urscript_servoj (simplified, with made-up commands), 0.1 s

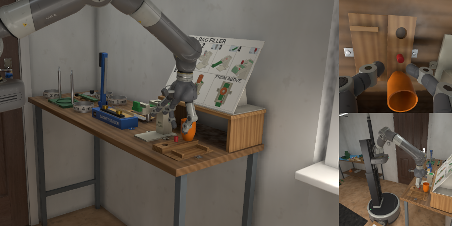R joints 62 57 29 75 -42 66 -113, 545 -445 93, 3 8 -100, 42 90 9, 37, tips 0 -32 176, 30 125 157, 0 29 178, -30 125 157. Torso joints 848. Base. Camera -706 -984 474, 88 41 -24, 43 -90 3
servoj([1.0808, 0.9985, 0.5136, 1.3094, -0.7359, 1.1475, -1.9750])
rq_move(193)
set_thumb([0.000, -0.032, 0.176])
set_index([0.030, 0.125, 0.157])
set_middle([0.000, 0.029, 0.178])
set_ring([-0.030, 0.125, 0.157])
set_torso([0.848])
set_base([0.000, 0.000, 0.0000])

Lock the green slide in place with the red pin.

servoj([1.0639, 1.0118, 0.5074, 1.3361, -0.7330, 1.0925, -1.9285])
set_thumb([0.000, -0.031, 0.176])
set_ring([-0.030, 0.124, 0.157])
set_base([0.000, 0.000, -0.0005])
